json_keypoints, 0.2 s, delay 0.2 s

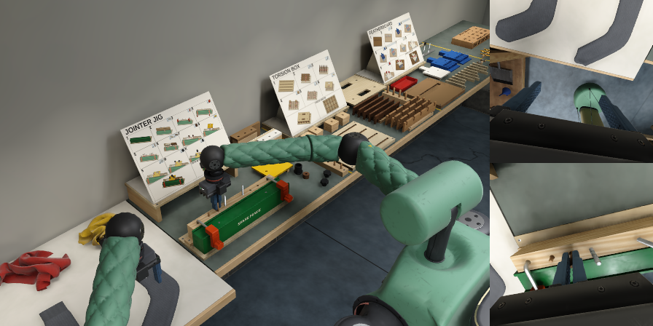R 866 -38 107, 0 0 -100, 0 -100 0, 6. L 599 450 273, 0 0 -100, 0 -100 0, 110. Base. Camera -220 821 1264, 60 -56 -58, -69 -72 -3
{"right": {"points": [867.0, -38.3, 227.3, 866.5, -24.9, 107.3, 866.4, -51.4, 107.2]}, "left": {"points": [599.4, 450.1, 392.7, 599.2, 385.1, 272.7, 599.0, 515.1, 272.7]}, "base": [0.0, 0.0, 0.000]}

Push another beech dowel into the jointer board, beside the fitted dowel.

{"right": {"points": [869.3, -38.5, 227.1, 869.3, -28.1, 107.1, 869.3, -48.1, 107.1]}, "left": {"points": [599.8, 450.1, 392.7, 599.7, 385.1, 272.7, 599.5, 515.1, 272.7]}}
